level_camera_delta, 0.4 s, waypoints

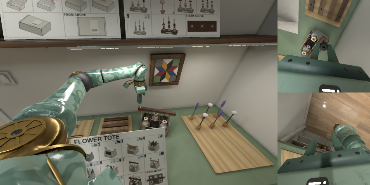R 517 424 -193, 2 100 -1, -73 1 -69, 48. L 4 407 513, 0 100 1, -21 -1 98, 26. Base. Head 42 34. Camera 1465, 0 56 83, 100 0 0

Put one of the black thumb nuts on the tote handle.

R499500500500500500501 L507501502500500500490 B500500500
